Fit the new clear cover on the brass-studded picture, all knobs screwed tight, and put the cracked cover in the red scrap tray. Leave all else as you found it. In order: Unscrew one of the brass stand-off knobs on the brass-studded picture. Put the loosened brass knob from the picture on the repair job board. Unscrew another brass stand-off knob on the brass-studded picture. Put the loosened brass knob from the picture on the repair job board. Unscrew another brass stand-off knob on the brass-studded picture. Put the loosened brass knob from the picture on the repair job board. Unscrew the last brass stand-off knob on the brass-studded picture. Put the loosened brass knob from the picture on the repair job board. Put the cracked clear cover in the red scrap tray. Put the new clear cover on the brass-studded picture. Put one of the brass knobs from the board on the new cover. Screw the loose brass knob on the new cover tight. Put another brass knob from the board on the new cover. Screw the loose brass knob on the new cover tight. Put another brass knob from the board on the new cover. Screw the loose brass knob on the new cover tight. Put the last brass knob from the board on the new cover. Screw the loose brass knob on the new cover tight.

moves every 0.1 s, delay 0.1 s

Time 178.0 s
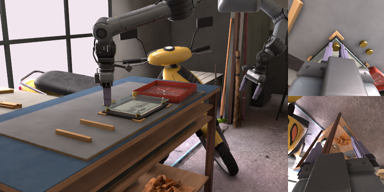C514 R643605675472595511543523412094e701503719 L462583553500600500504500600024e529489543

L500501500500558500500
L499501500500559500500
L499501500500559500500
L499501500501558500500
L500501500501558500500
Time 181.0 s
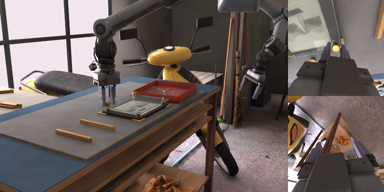C514 R643605675472595511543523412094e701503719 L462584554500600500425500434032e525477542

L499499500500442500500
L500500500500442500500
L500500500500442500500
L500500500500442500500
L500500501500442500500
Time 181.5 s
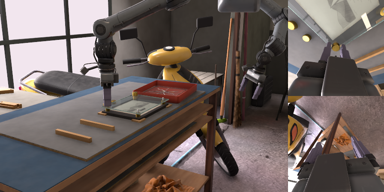C514 R643605675472595511543523412094e701503719 L462584553500600500526500403032e526480542

L500500501500441500500
L500500500500442500500
L500500499500442499500
L500500500500442500500
L500500500500442500500
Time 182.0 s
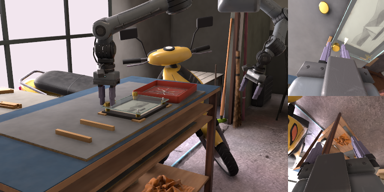C514 R643605675472595511543523412094e701503719 L462584553500600500598500482032e527483543

L501500500500442500500
L500500500500441500500
L500500501500442500500
L500500500500442500500
L500500500500442500500e501503501
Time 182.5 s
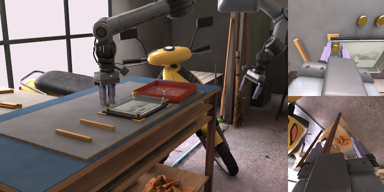C514 R643605675472595511543523412094e701503719 L462584554500600500560500580032e529486543

L500500500500442500500
L499500500500441500500
L500500500500442500500
L501500500500442500500
L500500500501442500500
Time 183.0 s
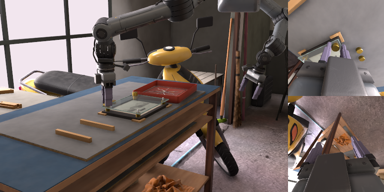C514 R643605675472595511543523412094e701503719 L462583554500600500454500589032e530490544

L500500500500446500468
L500500500500466500500
hold
hold
L500500500500500500500
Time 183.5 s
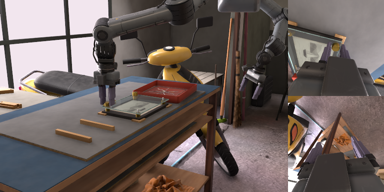C514 R643605675472595511543523412094e701503719 L462584553500600500410500544025e531492544

hold
hold
hold
L500500500500525500500
L500500500500550500500
L500500500500558500500
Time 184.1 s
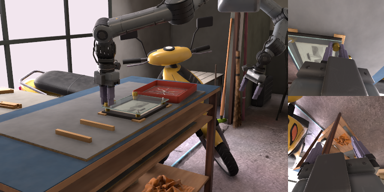C514 R643605675472595511543523412094e701503719 L462584553500600500425500566023e531492544

L500500500500558500500
L499500500500558500500
L499500500500558500500
L499500500500558500500
L500500500500558500500
